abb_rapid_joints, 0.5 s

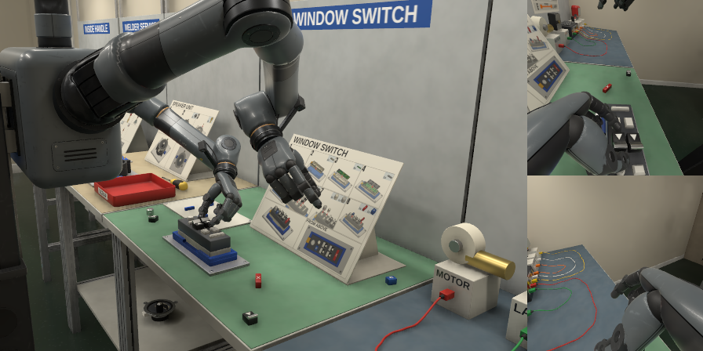R joints 115 84 -125 126 -105 106 24, 397 -377 245, 44 -46 -77, -71 -70 1, 45, tips 17 4 124, 27 88 125, 6 44 75, -13 40 66. L joints 65 50 -94 87 -43 55 139, 386 12 83, -67 -4 -74, -21 97 14, 18, tips 17 -22 124, 26 -70 125, 6 -43 72, -13 -42 62. Torso joints 734. Base. Camera -178 -1046 521, 55 79 -26, 82 -57 2
T_ROB_R: MoveAbsJ [114.7,84.0,-125.3,125.9,-105.1,106.1,24.1], vmax, fine, tool0;
T_ROB_R: g_MoveTo 45.0;
T_ROB_R: Set_thumb [17.0,4.3,123.5];
T_ROB_R: Set_index [27.3,87.8,124.9];
T_ROB_R: Set_middle [5.6,43.7,75.0];
T_ROB_R: Set_ring [-13.1,40.5,66.4];
T_ROB_L: MoveAbsJ [64.8,50.3,-93.6,87.2,-42.6,55.1,138.9], vmax, fine, tool0;
T_ROB_L: g_MoveTo 17.9;
T_ROB_L: Set_thumb [16.7,-22.4,123.6];
T_ROB_L: Set_index [25.6,-70.3,125.0];
T_ROB_L: Set_middle [5.6,-43.3,72.1];
T_ROB_L: Set_ring [-13.3,-41.7,62.4];
Set_torso [734.3];
Set_base [0.0,0.0,0.0];

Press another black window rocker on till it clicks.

T_ROB_R: MoveAbsJ [114.7,83.9,-125.3,125.9,-105.0,106.1,24.1], vmax, fine, tool0;
T_ROB_R: g_MoveTo 45.2;
T_ROB_R: Set_thumb [16.9,4.6,123.6];
T_ROB_R: Set_index [27.5,88.0,124.9];
T_ROB_R: Set_middle [5.6,43.7,75.1];
T_ROB_R: Set_ring [-13.3,40.4,66.5];
T_ROB_L: MoveAbsJ [67.4,53.3,-94.0,89.7,-43.3,56.7,141.6], vmax, fine, tool0;
T_ROB_L: g_MoveTo 18.5;
T_ROB_L: Set_thumb [16.8,-22.8,123.6];
T_ROB_L: Set_index [25.4,-69.7,125.0];
T_ROB_L: Set_middle [5.6,-43.7,74.0];
T_ROB_L: Set_ring [-13.3,-40.3,66.5];
